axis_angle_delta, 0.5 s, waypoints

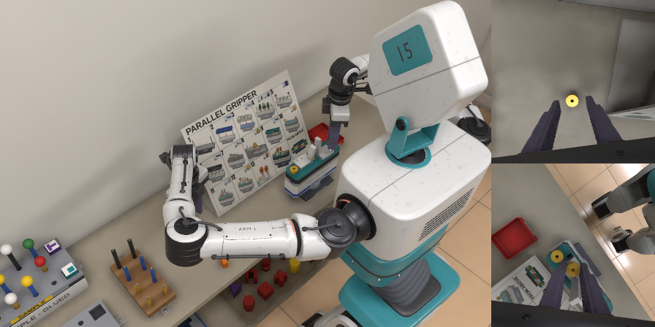R 361 -88 1018, -1 1 -100, -77 64 1, 24. L 461 360 898, 1 -1 -100, 33 -94 1, 46. Base. Camera -320 747 2070, 54 -40 -74, -60 -80 0

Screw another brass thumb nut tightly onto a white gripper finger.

right position: 0.0 0.0 -1.7; gripper: 0.0
left position: 0.0 0.0 0.0
base: 0.0 0.0 0.0
